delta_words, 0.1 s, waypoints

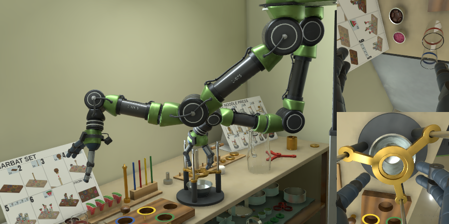R 103 593 1759, 1 100 1, 89 -1 -45, 70, tips 0 -44 145, 12 43 147, -12 43 147. L -339 469 1437, -48 87 9, 49 35 -80, 126, tips 0 75 145, 12 -74 147, -12 -74 147. Base. Camera 744, -1 20 98, 100 5 0

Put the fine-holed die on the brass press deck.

R left 2 up 4 ccw 1 close 4t500505500i500496500m500496500 L away 1 B500500500
